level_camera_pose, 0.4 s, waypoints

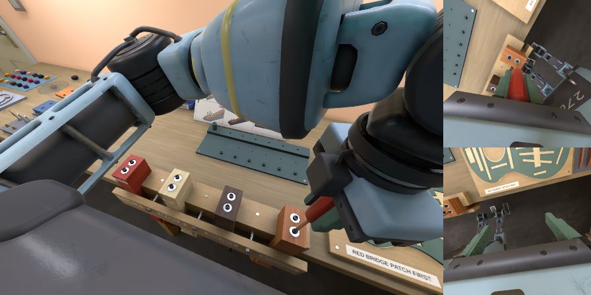R 403 145 -38, 0 100 0, 94 0 -34, 110. L 139 235 86, -1 100 0, -7 0 -100, 26. Base. Head 20 48. Camera 446, 0 74 67, 100 0 0
R601536240500600500594500466110 L535559271499600500493500400026 B500500500 E500500

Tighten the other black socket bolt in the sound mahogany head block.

L535558272499600500558501419000
